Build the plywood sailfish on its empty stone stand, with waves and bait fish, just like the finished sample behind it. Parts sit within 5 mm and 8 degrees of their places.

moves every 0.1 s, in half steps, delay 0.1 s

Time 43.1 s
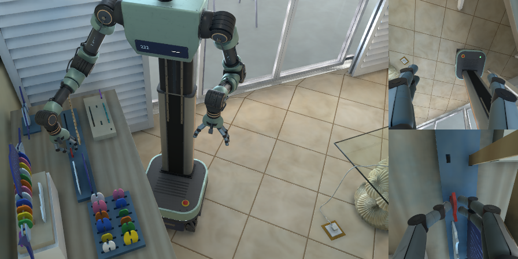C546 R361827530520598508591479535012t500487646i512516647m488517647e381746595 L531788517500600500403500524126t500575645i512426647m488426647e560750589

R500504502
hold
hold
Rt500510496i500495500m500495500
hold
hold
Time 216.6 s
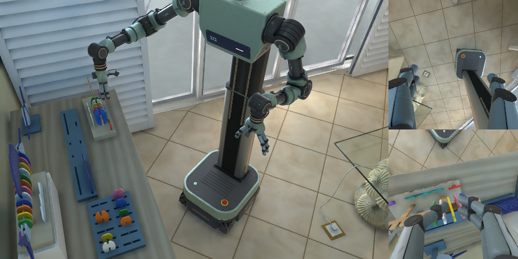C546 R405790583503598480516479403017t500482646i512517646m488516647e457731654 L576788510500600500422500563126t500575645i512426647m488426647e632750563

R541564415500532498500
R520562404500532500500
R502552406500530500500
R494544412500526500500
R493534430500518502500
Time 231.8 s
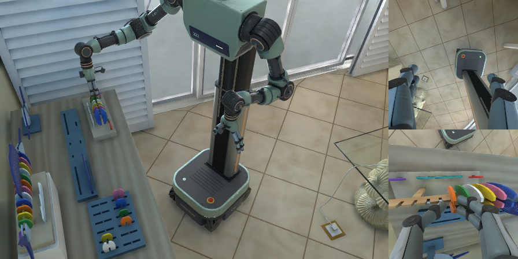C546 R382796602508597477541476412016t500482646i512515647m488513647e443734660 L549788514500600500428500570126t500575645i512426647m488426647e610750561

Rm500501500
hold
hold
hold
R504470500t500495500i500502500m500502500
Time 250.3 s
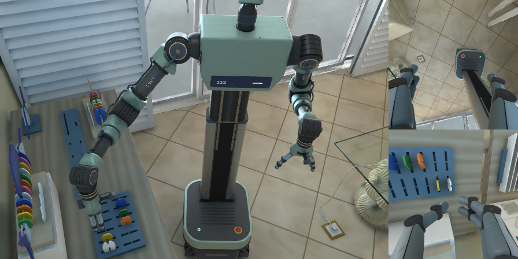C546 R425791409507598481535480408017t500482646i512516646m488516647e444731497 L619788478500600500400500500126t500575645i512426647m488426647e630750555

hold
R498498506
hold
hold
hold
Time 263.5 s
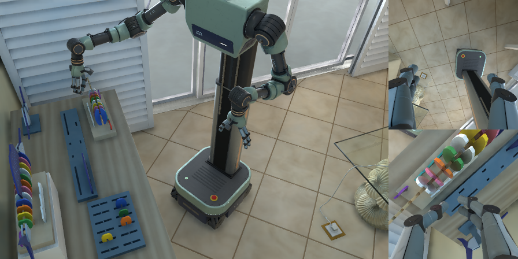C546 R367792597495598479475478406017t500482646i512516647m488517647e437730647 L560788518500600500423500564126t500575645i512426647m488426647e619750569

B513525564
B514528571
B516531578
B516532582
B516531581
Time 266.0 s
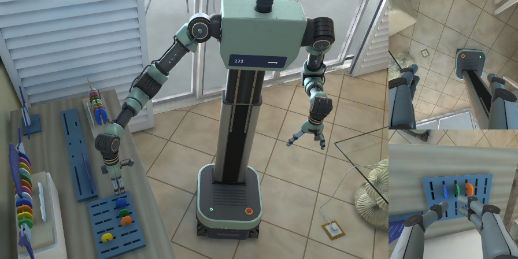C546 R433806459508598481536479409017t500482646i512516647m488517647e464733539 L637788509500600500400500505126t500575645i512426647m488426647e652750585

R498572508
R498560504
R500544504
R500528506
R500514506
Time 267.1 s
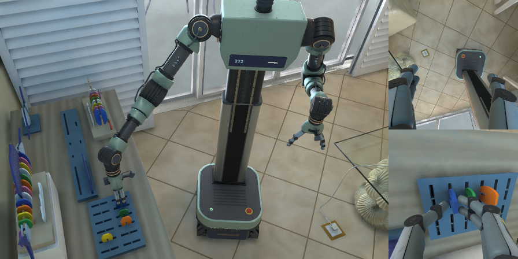C546 R432824460507598481535479409017t500482646i512516647m488517647e469734532 L637788509500600500400500505126t500575645i512426647m488426647e652750585

hold
hold
hold
Rt500516496i500495499m500495500
hold
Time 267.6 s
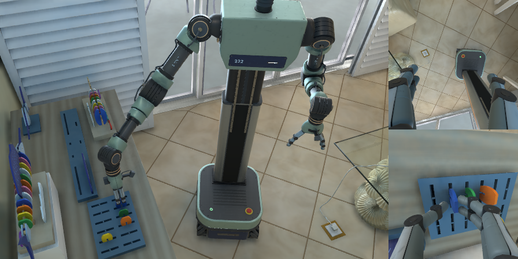C546 R432823460507598481535479409013t500485645i512516647m488516647e468734532 L637788509500600500400500505126t500575645i512426647m488426647e652750585

hold
Rt500507498m500497500
Rt500509497i500495500m500494499
Rt500511495i500493499m500492498
Rt500512494i500490498m500489497
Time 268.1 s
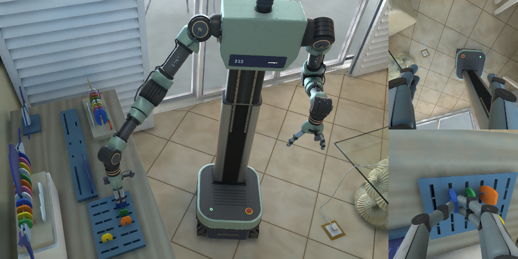C546 R432823460507598481535479409001t500496643i512514648m488514648e468734532 L637788509500600500400500505126t500575645i512426647m488426647e652750585

Rt500512493i500488496m500487495
Rt500513493i500486494m500485494
Rt500513492i500485493m500483492
hold
hold
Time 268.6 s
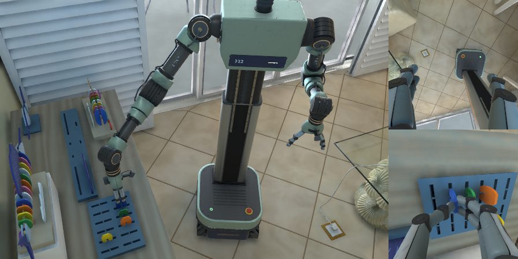C546 R432823460507598481535479409000t500495643i512512647m488512647e468734532 L637788509500600500400500505126t500575645i512426647m488426647e652750585

R500464502
R502430502500498500500t500505497i500498498m500498499
R504398508500484502500t500507496i500497498
R510388514500466500500t500508495i500496497m500496498
R514384518500450500500t500510496i500493497m500493498
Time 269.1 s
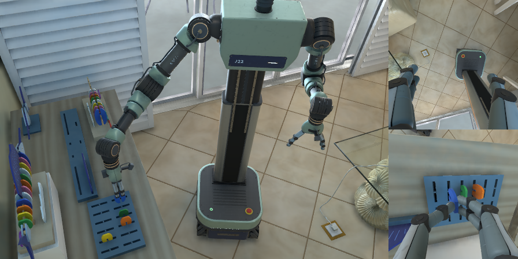C546 R432806462508598482545480413001t500496642i512514647m488514647e461732542 L637788509500600500400500505126t500575645i512426647m488426647e652750585

R516384518500442498500t500510496i500490497m500490497
R516382518500438498500t500511496i500487496m500488496
R514384518500438498500
R514396518500444498500
R512416516500454498500t500502498i500497499m500496499
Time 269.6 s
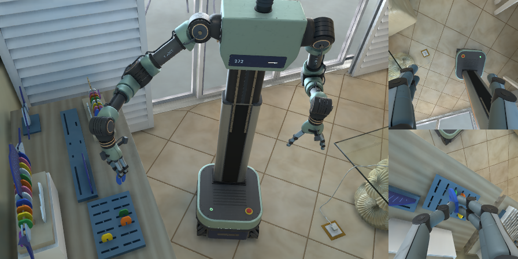C546 R436778466517598488582479446000t500496644i512514647m488514648e450721549 L637788509500600500400500505126t500575645i512426647m488426647e652750585

R508448510500472500500t500504496i500495499m500494498
Rt500505495i500492498m500492497
R502496502t500507494i500490496m500489495
Rt500508494i500488495m500488494
Rt500511495i500488494m500487494
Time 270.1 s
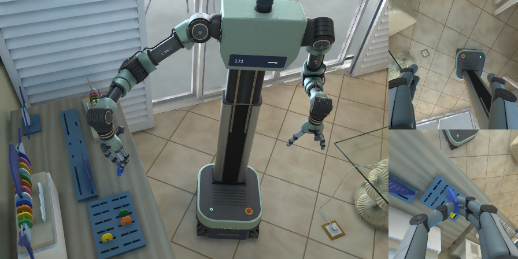C546 R437772467518598490588479457001t500494642i512512647m488512646e449719549 L637788509500600500400500505126t500575645i512426647m488426647e652750585

B498498494
B496494483
B493489470
B490484457
Ri500499500m500499501 B487480446
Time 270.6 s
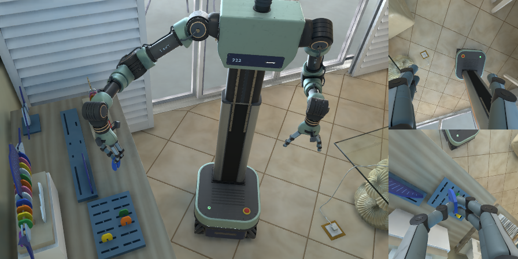C546 R426771480517598489584480450000t500494642i512512647m488512646e443718562 L629789507500600500401500513126t500575645i512426647m488426647e649750582

Ri500498500 B485478437
B483475429
Ri500492498m500493498 B481474423
Rt500509496i500488496m500489496 B480473420
Rt500510496i500485494m500485494 B480473419
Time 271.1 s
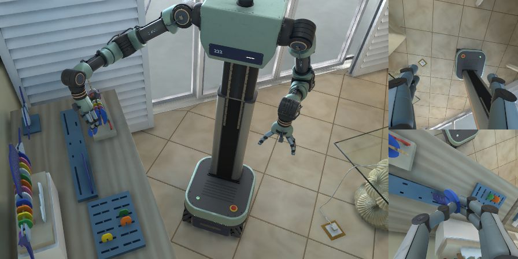C546 R393772532514598485569479430000t500498642i512515648m488515648e432718606 L597788507500600500407500537126t500575645i512426647m488426647e636750574

R504496502500500500500 B480472420
Ri500496498m500495498 B481472421
Ri500493497m500493496 B482475427
Ri500490495m500490495 B484477432
Ri500485494m500486494 B486480441
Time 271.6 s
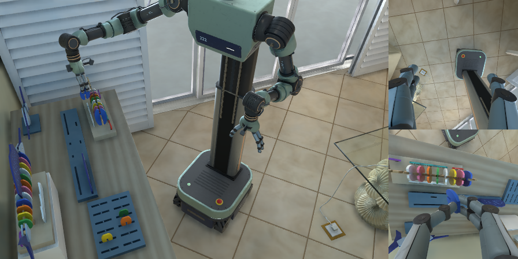C546 R375772594510598481548479415000t500499642i512516648m488516648e432719654 L565788515500600500421500561126t500575645i512426647m488426647e621750568

R508496498i500482492m500482492 B488483450
Ri500480491m500480491 B491487463
B494491475
B498496488
hold
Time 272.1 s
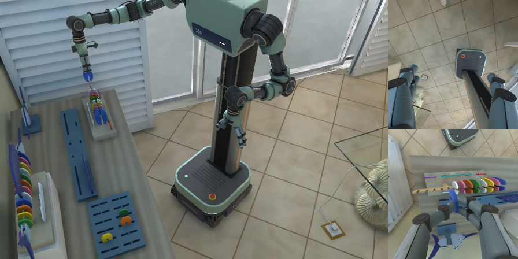C546 R374772623508598480537479410000t500497643i512514647m488514647e437719676 L552788522500600500429500570126t500575645i512426647m488426647e613750567

hold
hold
hold
hold
hold
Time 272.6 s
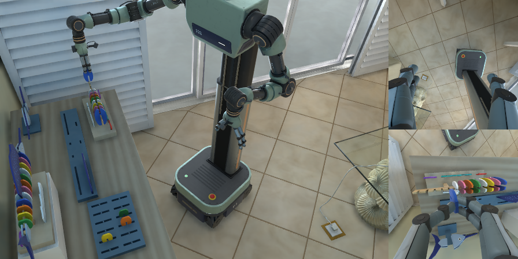C546 R374772622508598481537479409000t500497643i512514647m488514647e437719675 L552788521500600500429500570126t500575645i512426647m488426647e613750567

hold
hold
hold
R506524492502500500500
R508550488
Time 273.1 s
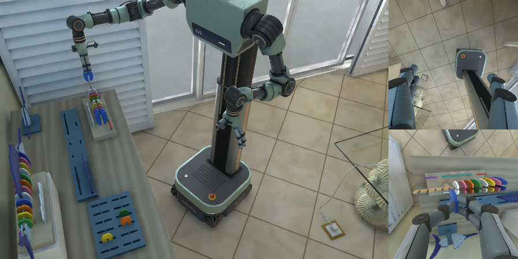C546 R374773622508598481537480409000t500497643i512514647m488514647e437720674 L552788521500600500429500570126t500575645i512426647m488426647e613750567

R508562488502502498500
R502552496
R502530498
hold
R504498502
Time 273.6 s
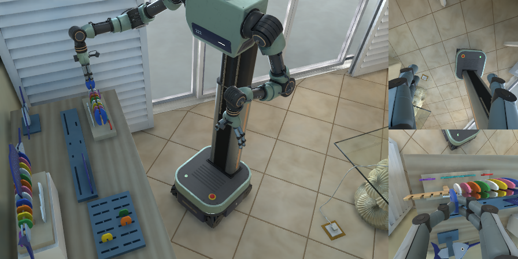C546 R374784620509598482536480409000t500497643i512514647m488514647e439726669 L552788521500600500429500570126t500575645i512426647m488426647e613750568

hold
R502500502
R502512500
R504526500500500502500
R504540500
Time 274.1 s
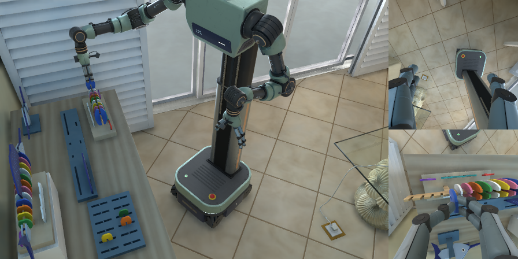C546 R374787620508598482536480409000t500497643i512514647m488514647e440727669 L552788521500600500429500570126t500575645i512426647m488426647e613750567

R504546500
R502546500
R502536500
R502520500
R504506500
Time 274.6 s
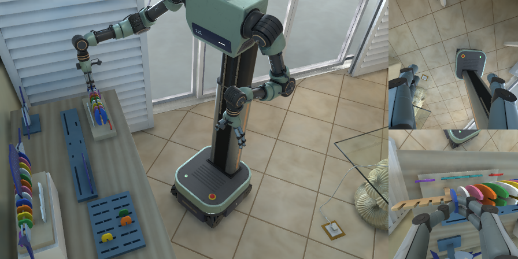C546 R374798620508598482536480409000t500497643i512514647m488514647e441730665 L552788521500600500429500570126t500575645i512426647m488426647e613750567

hold
hold
hold
Rt500490503i500502500m500502500
Rt500483504i500503499m500502499
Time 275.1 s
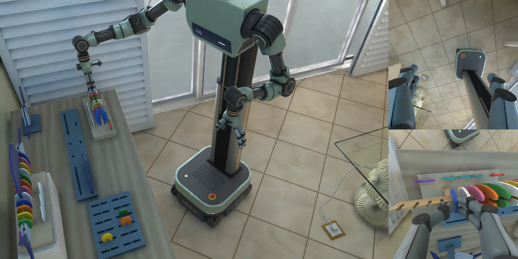C546 R375798620508598482536480409002t500495644i512513647m488514647e441730665 L552788521500600500429500570126t500575645i512426647m488426647e613750568

Rt500479504i500504499m500503499
Rt500491501
Rt500503499i500500501m500500501
Rt500509499i500498501m500499501
Rt500507499
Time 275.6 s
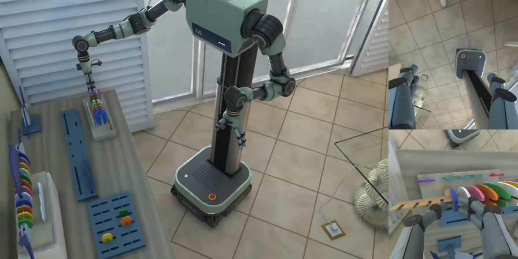C546 R375798620508598482536480409016t500483646i512516647m488516647e441730665 L552788521500600500429500570126t500575645i512426647m488426647e613750567

Rt500504499
hold
hold
R502474500t500495500i500502500m500501500
R502450498t500495500
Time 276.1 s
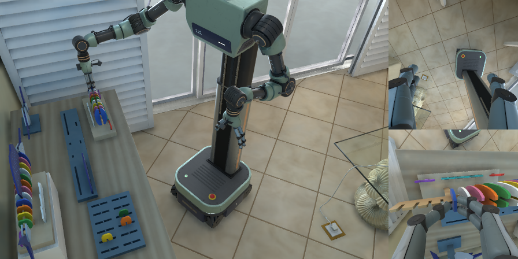C546 R375797620508598482536480409012t500486645i512515647m488515647e441730665 L552788521500600500429500570126t500575645i512426647m488426647e613750567

R500426494500512500500
R498424488500526500500
R492452478498542500500
R490488472498556500500
R489516468498562500500
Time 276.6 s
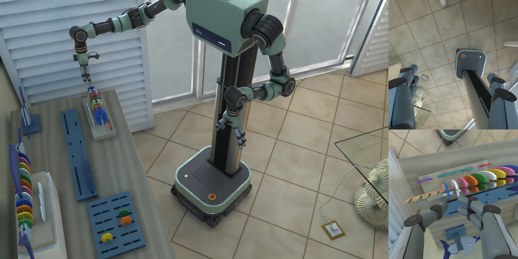C546 R373784616502598480510480403017t500482645i512517647m488516647e440727668 L552788521500600500429500570126t500575645i512426647m488426647e613750568

R489522468498562500500
R490520472498556500500
R494516480498546500500
R498508488500526502500
R500500496500510502500
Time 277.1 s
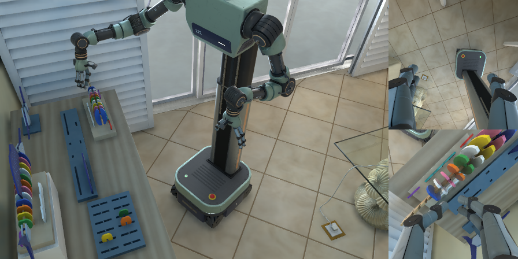C546 R370789610494598480469479407017t500482645i512517647m488516647e441731663 L552788521500600500429500570126t500575645i512426647m488426647e613750568

hold
hold
hold
B502503506
B507508517
R504498498 B512514531
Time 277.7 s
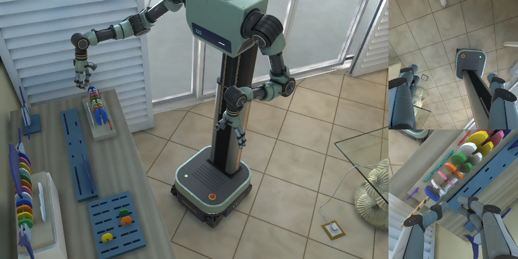C546 R370789608494598480469479407017t500482645i512517647m488516647e441731660 L553788521500600500428500569126t500575645i512426647m488426647e614750567

B517520543
B521525554
B524530563
B526533570
B528536576
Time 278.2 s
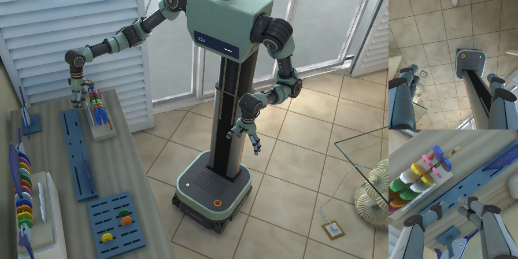C546 R376789559497598479487479403017t500482645i512517647m488516647e436731620 L572788506500600500417500555126t500575645i512426647m488426647e625750563

B529537580
B529538581
B530539583
B529537579
B526534573
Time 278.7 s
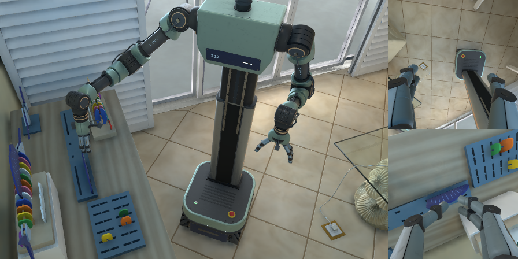C546 R403789489503598479514479403017t500482645i512517647m488516647e444731564 L606788493500600500404500529126t500575645i512426647m488426647e641750562

B524531567
B521526556
B518521546
B513516534
B508510522
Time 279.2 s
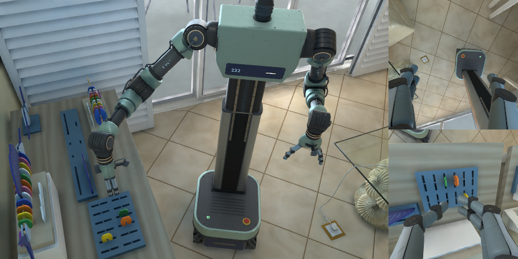C546 R435789443507598481534479408017t500482645i512517647m488516647e457731528 L633788489500600500400500509126t500575645i512426647m488426647e651749565

B503504510
hold
hold
hold
hold
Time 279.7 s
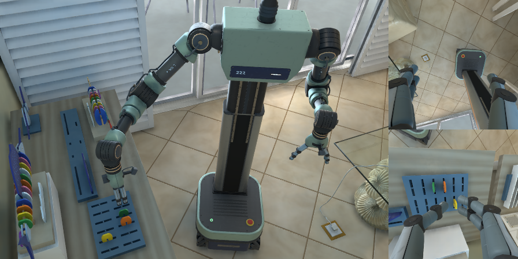C546 R439789438508598480537479409017t500482645i512517647m488516647e459731525 L636788490500600500400500506126t500575645i512426647m488426647e652750565

hold
hold
hold
hold
hold
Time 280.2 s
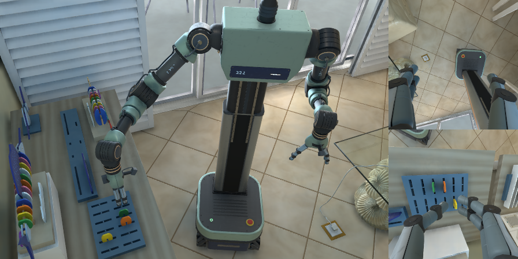C546 R440789438508598481537479409017t500482645i512517647m488516647e459731525 L636788489500600500400500506126t500575645i512426647m488426647e652750565

hold
R502526502
R504556502500502500500
R504582504
R502592504500502500500
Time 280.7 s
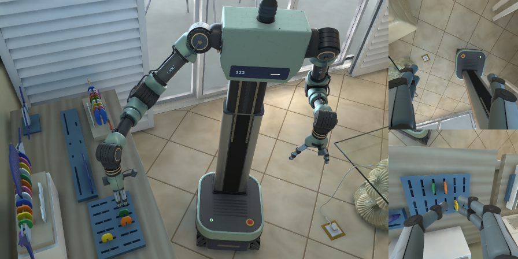C546 R440797438508598481536479409017t500482645i512517647m488516647e463734524 L636788489500600500400500506126t500575645i512426647m488426647e652750565

R502598506500502502500
R502592506500502502500
R502576504
R502560502
R502542504
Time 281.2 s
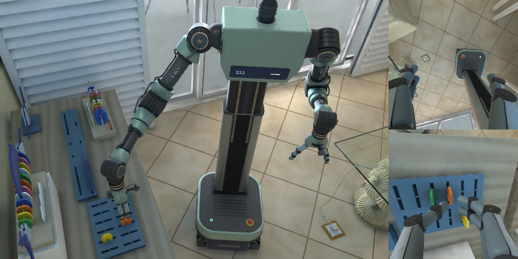C546 R440820439508598481535479409017t500482645i512517647m488516647e470737516 L636788489500600500400500506126t500575645i512426647m488426647e652750565

R500528508
R498512506
R500502504
hold
hold
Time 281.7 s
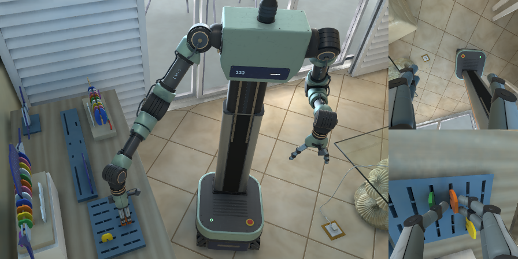C546 R440825439508598481535479409017t500482645i512517647m488516647e472737515 L636788489500600500400500506126t500575645i512426647m488426647e652750565

Rt500511499i500495500m500495500
Rt500516497
hold
Rt500507497
Rt500509496i500496499m500497499
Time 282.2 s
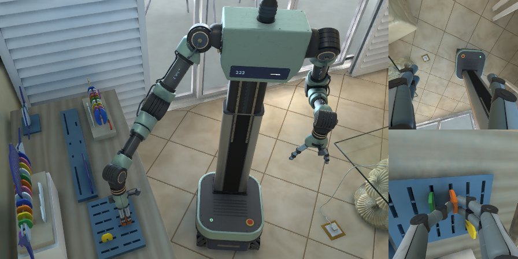C546 R440825439508598481535479409003t500494644i512514647m488513648e472737515 L636788489500600500400500506126t500575645i512426647m488426647e652750565

Rt500512493i500493498m500495498
Rt500513492i500491496m500493496
Rt500513492i500488495m500490495
Ri500486494m500487494
Rt500513493i500484493m500485494
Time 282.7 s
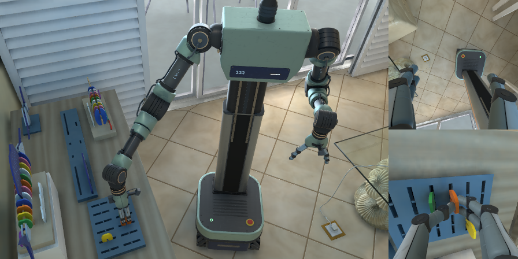C546 R440825439508598481535479409000t500497642i512514647m488514647e472737515 L636788489500600500400500506126t500575645i512426647m488426647e652750565

hold
hold
R500464502
R500430502500498500500
R500400510500482500500
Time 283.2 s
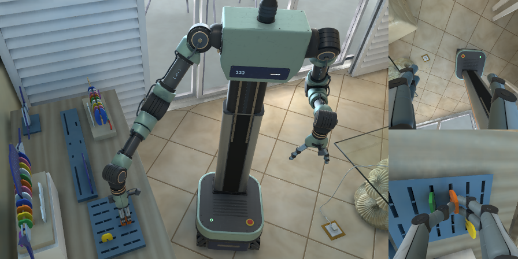C546 R439821439507598481535479409000t500497642i512513647m488514647e469737518 L636788489500600500400500506126t500575645i512426647m488426647e652750565

R502390520500462500500
R502382528500444500500
R501384532500436498500
R499386532500432498500
R499390532500432498500
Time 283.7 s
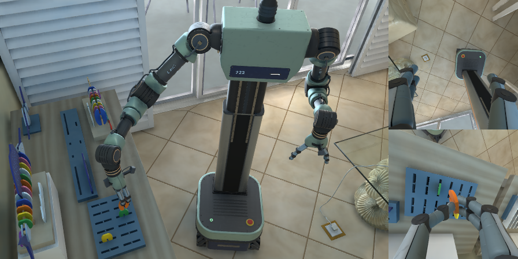C546 R440793445514598485568480430000t500497642i512513647m488514647e456729529 L636788489500600500400500506126t500575645i512426647m488426647e652750565

R500398528500438498500
R502416524500450500500
R502448514500470500500
hold
hold
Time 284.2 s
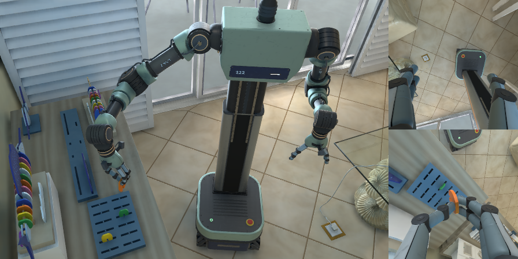C546 R439774450519598492591480463000t500497642i512513647m488514647e449721532 L636788489500600500400500506126t500575645i512426647m488426647e652750565

R502498502
R502498502500500500500
hold
B499497494
B496493484
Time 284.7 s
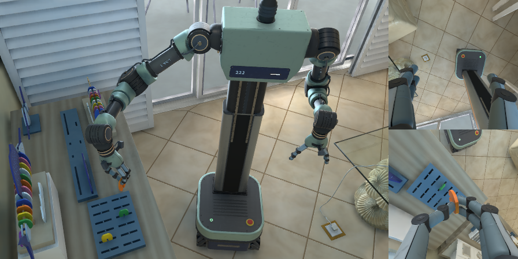C546 R439774450519598492591479463000t500497642i512513647m488514647e449721532 L636788489500600500400500506126t500575645i512426647m488426647e652750565

B493488472
B490483461
B488478450
B485473441
B482470432
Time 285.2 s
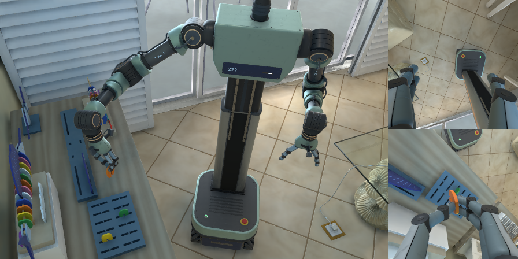C546 R420774474518598490585480452000t500497642i512513647m488514647e438721558 L619788487500600500402500519126t500575645i512426647m488426647e643750559

R500498504 B481468427
B479466420
B479465418
B478464416
B478464417
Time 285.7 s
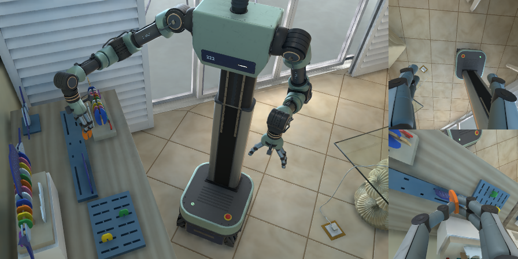C546 R387774531515598485569479431000t500497642i512513647m488514647e427720608 L583788490500600500411500545126t500575645i512426647m488426647e625750553

B479465419
B480468425
B482470429
B483473436
B486477445
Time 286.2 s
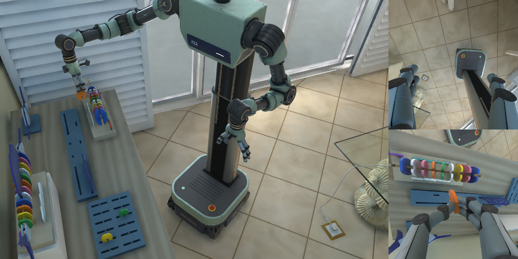C546 R371774596510598482548479415000t500497642i512513647m488514647e430721657 L549788504500600500426500567126t500575645i512426647m488426647e607750552

B489481455
B492485466
B495490479
B498495490
hold
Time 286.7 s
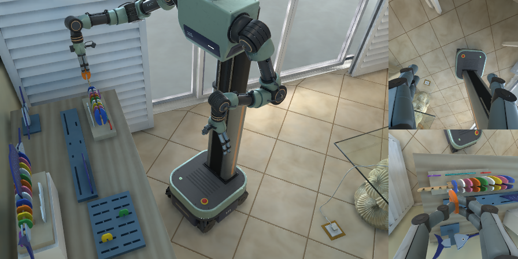C546 R370774628508598480537479409000t500497642i512513647m488514647e435721677 L534788513500600500435500576126t500575645i512426647m488426647e600750553

hold
hold
hold
hold
hold
